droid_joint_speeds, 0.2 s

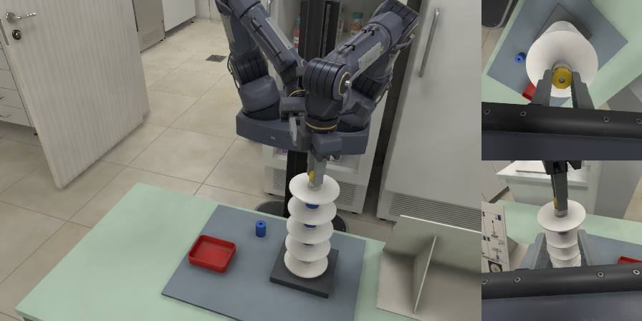R joints -30 34 18 122 48 -50 130, 483 78 333, 87 31 -37, 34 -94 0, 43. L joints -12 48 6 54 -24 84 -39, 598 119 316, 0 0 -100, 86 51 0, 25. Torso joints 529. Base. Camera 1296 189 824, -78 -27 -56, -32 95 -2

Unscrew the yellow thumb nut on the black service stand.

[0.00, -0.01, 0.00, 0.00, 0.01, 0.00, -0.01, 0.61, -0.13, -0.02, -0.26, 0.02, 0.20, -0.05, 1.97, 1.00, -0.002, 0.000, 0.000, 0.00]
